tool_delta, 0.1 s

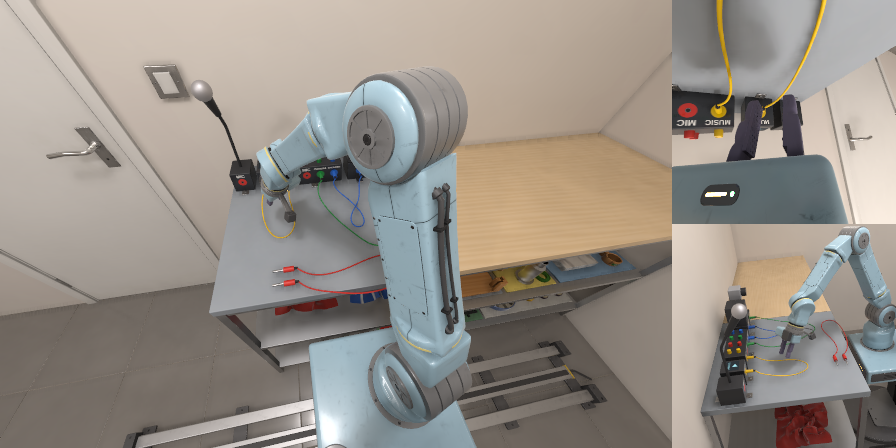R -191 451 490, -35 88 32, -68 1 -74, 25. Camera 535, 0 75 66, 100 0 0

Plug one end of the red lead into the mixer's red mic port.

R530516486491500484501
